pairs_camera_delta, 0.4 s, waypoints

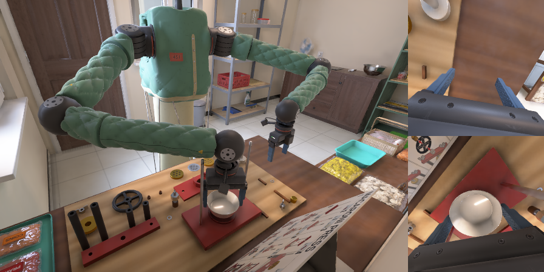R 60 209 650, -2 87 48, -100 1 -7, 102. L 324 82 901, 0 86 51, 81 -30 50, 90. Base. Camera 571, 3 -87 -49

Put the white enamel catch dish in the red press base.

R: position x=+0 y=+16 z=+10 grip=-10 | L: position x=+0 y=+0 z=+0 | base forward=+0 left=+0 turn_left=+0.0
